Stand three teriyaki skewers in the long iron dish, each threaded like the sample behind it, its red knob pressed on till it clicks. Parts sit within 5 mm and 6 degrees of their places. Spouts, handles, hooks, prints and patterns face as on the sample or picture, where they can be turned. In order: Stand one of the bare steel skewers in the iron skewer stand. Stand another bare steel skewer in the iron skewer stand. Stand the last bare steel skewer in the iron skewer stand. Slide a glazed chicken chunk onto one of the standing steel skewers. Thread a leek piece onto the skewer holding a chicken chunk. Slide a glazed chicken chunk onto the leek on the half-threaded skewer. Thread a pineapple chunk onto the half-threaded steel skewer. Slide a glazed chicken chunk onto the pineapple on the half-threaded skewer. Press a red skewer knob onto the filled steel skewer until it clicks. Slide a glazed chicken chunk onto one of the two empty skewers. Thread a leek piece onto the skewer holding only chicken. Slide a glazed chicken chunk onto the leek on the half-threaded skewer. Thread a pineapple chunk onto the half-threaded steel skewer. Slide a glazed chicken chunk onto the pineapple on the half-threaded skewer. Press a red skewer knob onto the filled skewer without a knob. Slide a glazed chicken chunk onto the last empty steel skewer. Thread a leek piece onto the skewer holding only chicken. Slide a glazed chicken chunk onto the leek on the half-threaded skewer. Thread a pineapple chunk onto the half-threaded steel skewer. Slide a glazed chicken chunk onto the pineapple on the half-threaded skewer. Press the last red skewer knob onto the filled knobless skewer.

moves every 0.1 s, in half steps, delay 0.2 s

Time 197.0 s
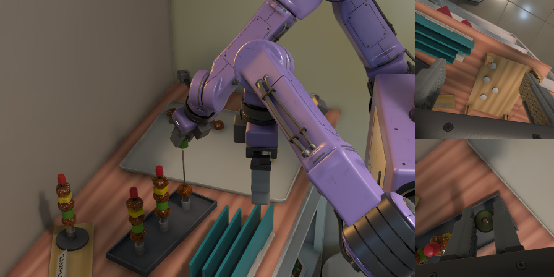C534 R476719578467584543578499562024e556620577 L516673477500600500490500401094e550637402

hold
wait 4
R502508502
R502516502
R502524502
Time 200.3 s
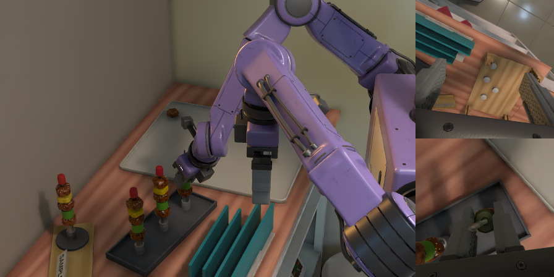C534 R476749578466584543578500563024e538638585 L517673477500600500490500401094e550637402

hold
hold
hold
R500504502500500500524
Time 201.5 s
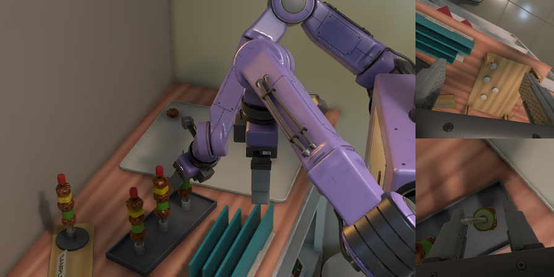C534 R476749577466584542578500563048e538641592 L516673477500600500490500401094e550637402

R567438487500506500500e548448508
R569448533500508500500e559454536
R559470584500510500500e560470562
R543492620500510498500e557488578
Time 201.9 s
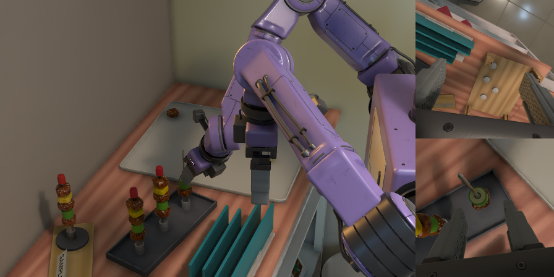C534 R484740572466584543579500561048e543634590 L516673476500600500490500401094e550637402

R531510637500510498500e551504584
R524518641500510498500e549514584
R520522641500510500500e547520582
R518524641502510500500e547524578
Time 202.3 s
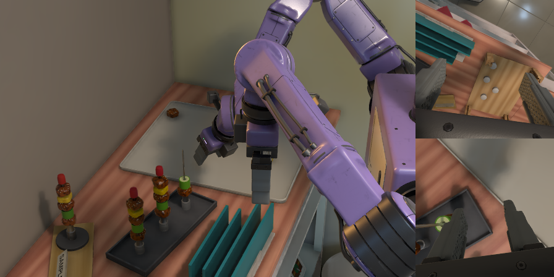C534 R491738590469584544582500557048e552631601 L516673477500600500490500401094e550637402

R516526643502510500500e545528574
R516526645502510500500e545532570
R514528645500510500500e546534564
R514528645500510500500e544536560
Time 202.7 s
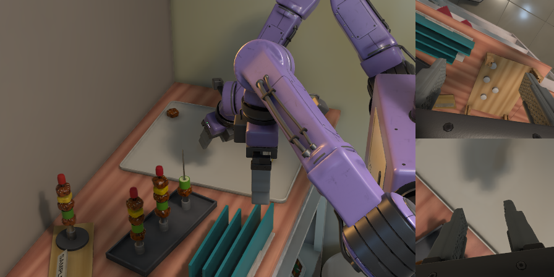C534 R494742615472584546585500552048e561636617 L516673477500600500490500401094e550637402

R512530643502510500500e540538554
R512528643502510500500e534538547
R514532643502510500500e530542543
R512532641500510500500e526542539
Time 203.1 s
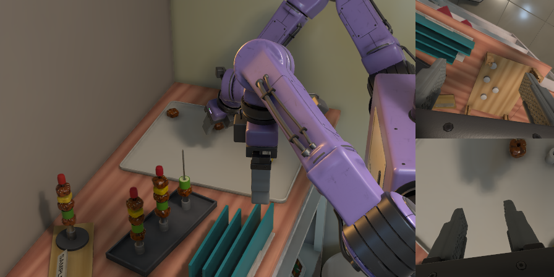C534 R496746635474584547588500548048e567640624 L516673477500600500490500401094e550637402

R511536637500510500500e519546537
R509538622502510500500e509546530
R504544596502508500500
R501542566
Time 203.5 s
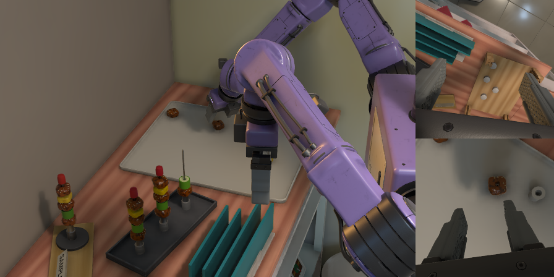C534 R497752657477584548590500543048e571647631 L516673477500600500490500401094e550637402

R499530536
hold
hold
hold
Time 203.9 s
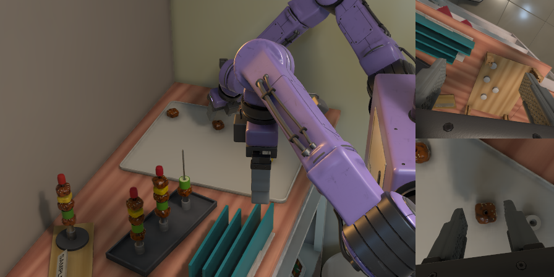C534 R498758668478584550591500541048e570653634 L516673477500600500490500401094e550637402

hold
hold
R496520504
R494538510
R494550512
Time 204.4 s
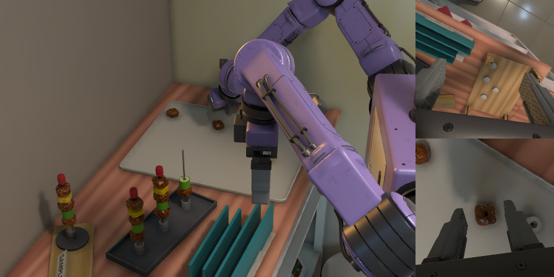C534 R498758668478584550591500541048e570654634 L516673477500600500490500401094e550637402

R494546512e476532503
R496532508e488522504
Re496514504
R500506502
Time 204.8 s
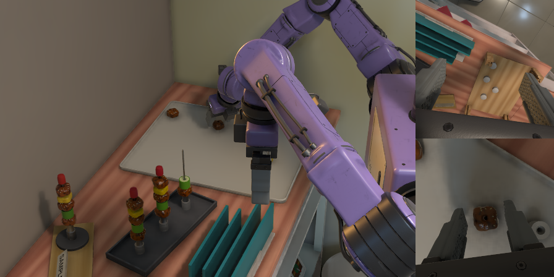C534 R497764669478584550591500541048e566657634 L516673477500600500490500401094e550637402

hold
hold
R500500500
R500500500500502500483
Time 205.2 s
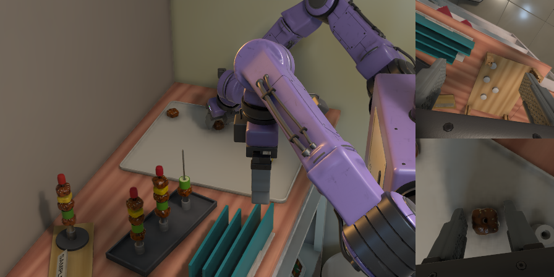C534 R496767670478584550591500541048e566659635 L516673477500600500490500401094e550637402

hold
hold
hold
R500496500
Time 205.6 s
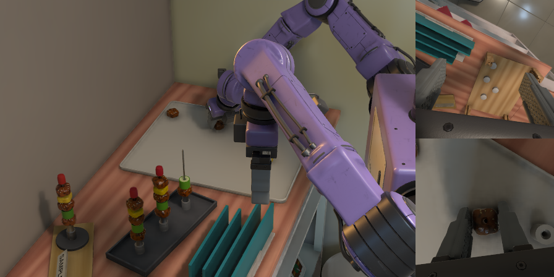C534 R496767670478584550592500540034e565659635 L516673477500600500490500401094e550637402

R500482500500498500496
R498464496
R495440476500492500500
R488422451500488500500e530452491
R483416421500482500500e529446485
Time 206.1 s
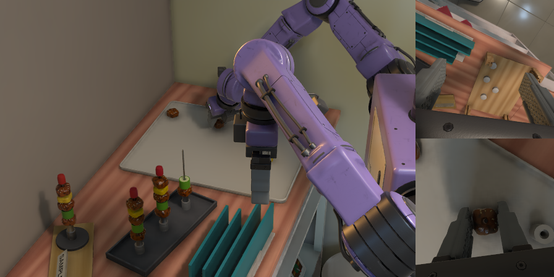C534 R496764670478584550591500541034e567656634 L516673477500600500490500401094e550637402

R478418399500480500500e519444479
R473424383500478500500e507444472
R471430377500478498500e499448468
R469434373500478498500e495452466
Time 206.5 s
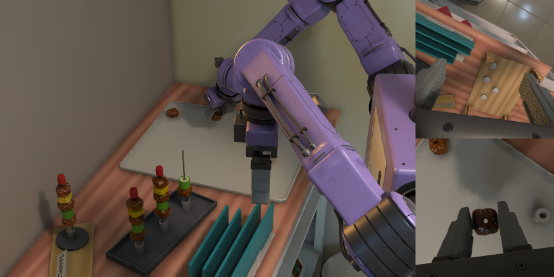C534 R494752660473584548588500548034e571650633 L516673477500600500490500401094e550637402

R471436371500478500500e491454464
R469438369498478500500e490454462
R471438369498478500500e486456459
R469440369498476500500e484460457
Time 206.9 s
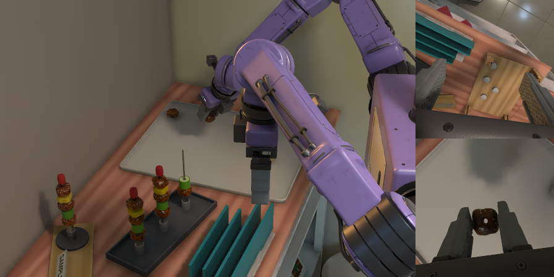C534 R489740638468584544581500559034e570640626 L516673477500600500490500401094e550637402

R469440369500476500500e482462455
R469442369500476500500e480464453
R469442367500476500500e478468449
R471444367500478500500e476470447
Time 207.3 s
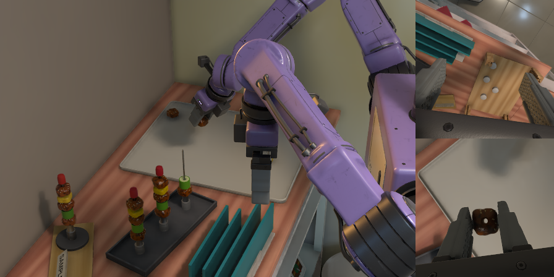C534 R485732620463584540574500568034e568635621 L516673477500600500490500401094e550637402

R471448365498478500500e474474447
R471456369498478500500e470478445
R471466375498478500500e466482447
R476482393500482500500e466490453
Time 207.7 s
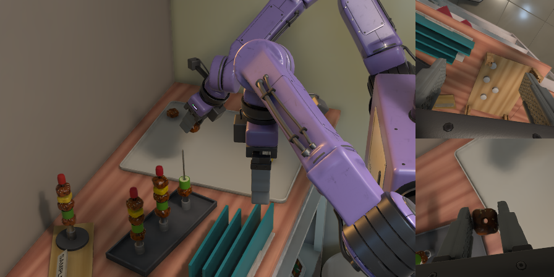C534 R479722596458584535564500577034e563629610 L516673477500600500490500401094e550637402

R479492415500486500500e470496461
R488500447e479500475
Re490500488
hold
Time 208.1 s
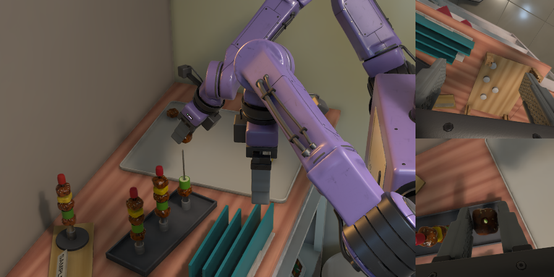C534 R476719581455584531557500582034e559627604 L516673477500600500490500401094e550637402

R500500498
hold
hold
R500510500
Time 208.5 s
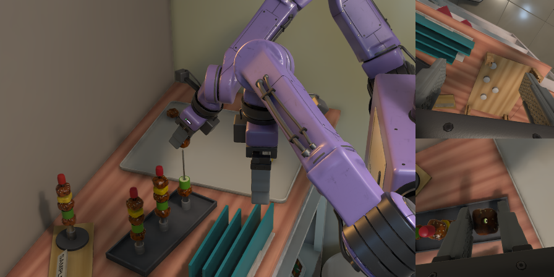C534 R475719578455584530555500583034e558627602 L516673477500600500490500401094e550637402

R500518500
R502526500
R500532500
R500548500
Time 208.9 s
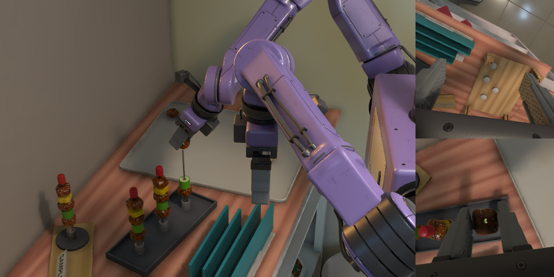C534 R475720578455584530555500583034e556628602 L516673477500600500490500401094e550637402

R500568500500498500500
R500590500e454530488
R500604500e446540488
R500600502
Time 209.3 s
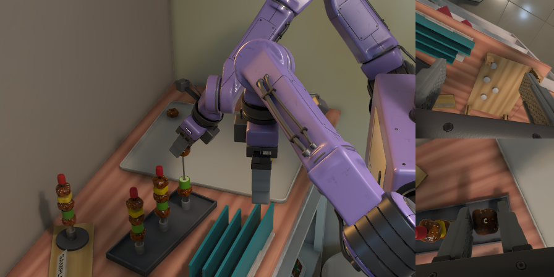C534 R475726578454584530555500583034e554629600 L517673477500600500490500401094e550637402

R500584502
R502556500
R502532500
hold
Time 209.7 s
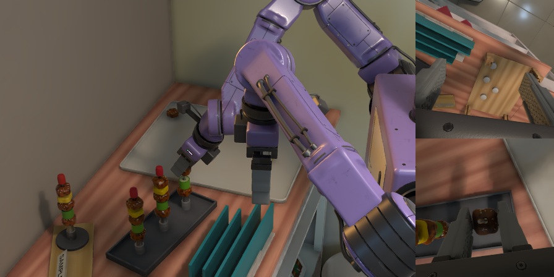C534 R475740578454584530555500584034e546635598 L516673477500600500490500401094e550637402

hold
hold
hold
R500506502498500498519
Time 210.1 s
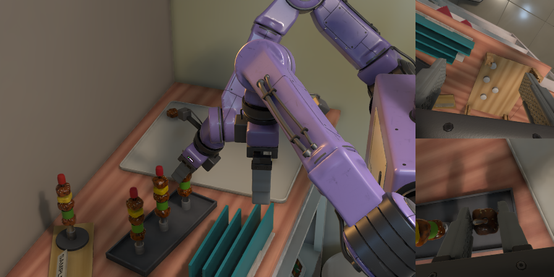C534 R475743577454583530554500584034e544636597 L517673477500600500490500401094e550637402

hold
hold
hold
R502496498
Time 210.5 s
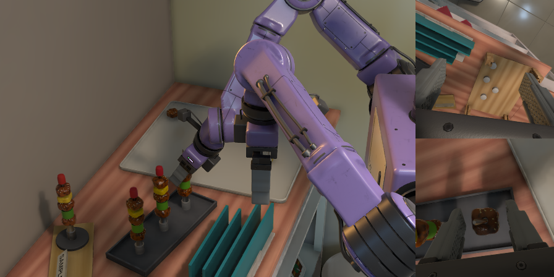C534 R475744578454584529554500584053e544637598 L516673477500600500490500401094e550637402

R508484494
R516470489500502500500
R531446483500506500500
R547430484500514500500e546452494
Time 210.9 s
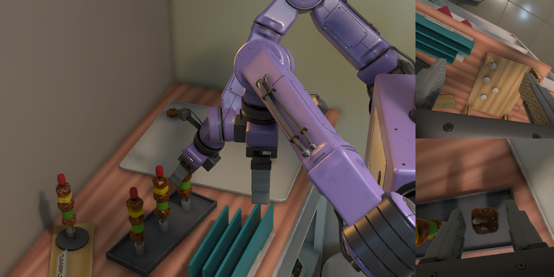C534 R475743577455584529554500584053e544636598 L516673477500600500490500401094e550637402

R570430501500526500500e558446496
R589444526500536500500e564448499
R600474556500544500500e560458502
R601504578502546500500e550472506
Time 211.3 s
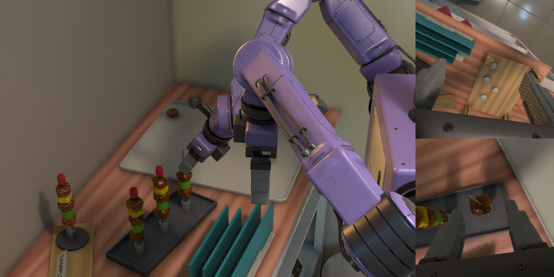C534 R483733576457584533561501579053e551629597 L516673477500600500490500401094e550637402

R596526592500548498500e536484509
R592538598500548498500e524492511
R590544600500548498500e516498513
R590548600502550500500e507502514
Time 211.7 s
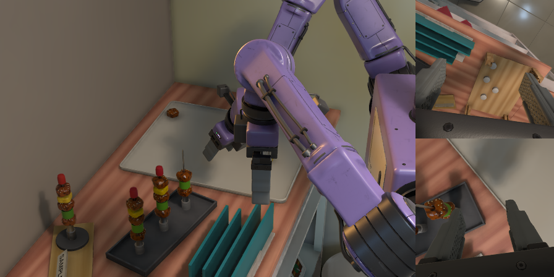C534 R498733587466584542578501562053e560624598 L516673477500600500490500401094e550637402

R588552600502550500500e501508518
R586554597502548500500e497512522
R584554597500548498500
R584556597500548498500
